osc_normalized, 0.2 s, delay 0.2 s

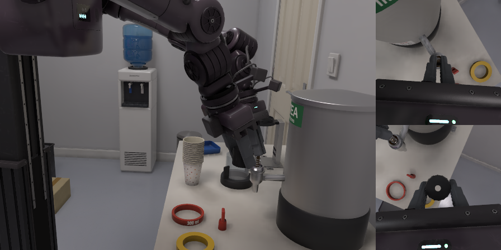R 554 -223 248, 36 24 -90, 55 -84 0, 40. L 601 -60 208, 34 -22 -92, -53 -85 0, 6. Base. Camera 529 -835 475, -14 96 -26, 99 15 3

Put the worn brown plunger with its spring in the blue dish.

[0.000, 0.000, 0.000, 0.000, 0.000, 0.000, 0.45, -0.002, 0.011, 0.175, 0.000, 0.000, 0.000, 1.00, 0.000, 0.000, 0.000]
